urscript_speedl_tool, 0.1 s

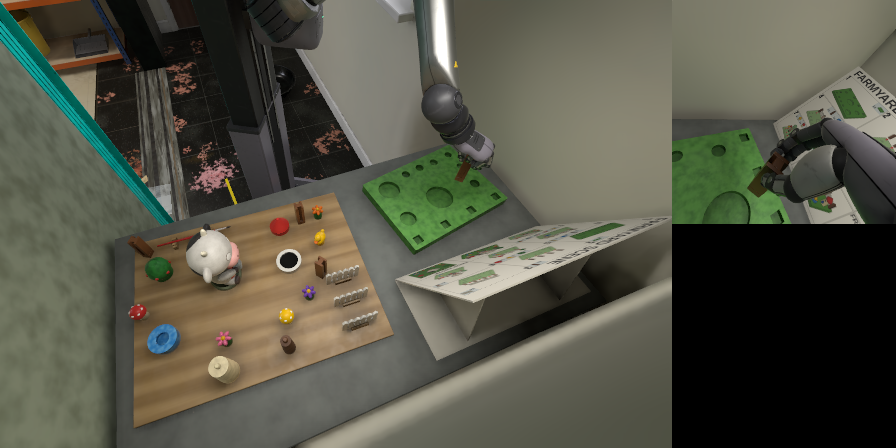R 310 519 504, 14 95 29, 90 1 -44, 15, tips 12 24 105, 19 53 105, 5 52 105, -8 37 47. Base. Camera 702, 1 84 54, 100 -1 0

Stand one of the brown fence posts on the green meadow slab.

speedl(in_tool([0.036, 0.079, 0.013, -0.14, -0.01, 0.32]), a=5)
rq_move(254)
set_thumb([0.000, 0.000, 0.000])
set_index([0.000, 0.000, 0.000])
set_middle([0.000, 0.000, 0.000])
set_ring([0.000, 0.000, 0.000])
set_base([0.000, 0.000, 0.00])
